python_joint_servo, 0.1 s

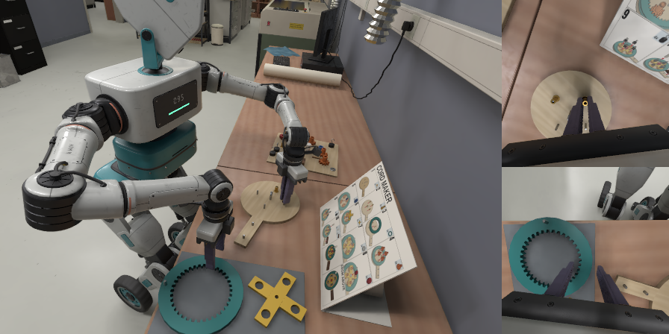R joints 98 49 -109 111 -90 76 -129, 424 -221 54, -1 0 -100, -16 99 0, 56. L joints 80 27 -86 85 -99 89 -70, 507 118 47, 0 0 -100, 79 -62 0, 11. Torso joints 248. Base. Camera 690 -639 730, -32 74 -59, 89 45 8
right.servo_j([1.704, 0.863, -1.897, 1.932, -1.563, 1.334, -2.252])
right.gripper.move(0.056)
left.servo_j([1.397, 0.468, -1.497, 1.489, -1.727, 1.550, -1.222])
left.gripper.move(0.011)
torso.move(0.248)
base.move(0.000, 0.000, 0.000)

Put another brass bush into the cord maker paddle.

left.servo_j([1.385, 0.466, -1.504, 1.484, -1.737, 1.537, -1.224])
left.gripper.move(0.000)
